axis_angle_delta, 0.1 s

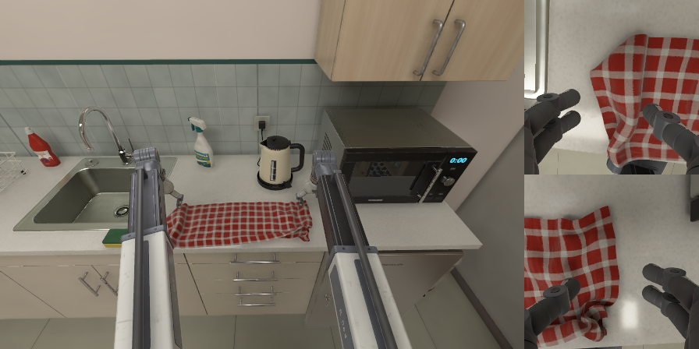R 711 -76 91, 18 2 -98, 16 -99 0, 60, tips 0 -39 146, 12 37 147, -12 38 146. L 597 477 96, 9 3 -100, 27 -96 -1, 60, tips 0 39 145, 12 -38 147, -12 -38 147. Camera 46 15 763, 76 13 -63, 16 -99 0

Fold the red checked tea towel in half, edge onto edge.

right position: 3.0 0.9 0.1; rotation: 0.16 -0.99 0.00 0.9; gripper: 6.0; thumb: 0.0 0.0 0.0; index: 0.0 0.1 0.0; middle: 0.0 0.0 0.0
left position: 4.1 0.7 0.1; rotation: 0.15 -0.68 -0.72 4.5; gripper: 6.1; thumb: 0.0 0.0 0.0; index: 0.0 0.0 0.0; middle: 0.0 -0.1 0.0
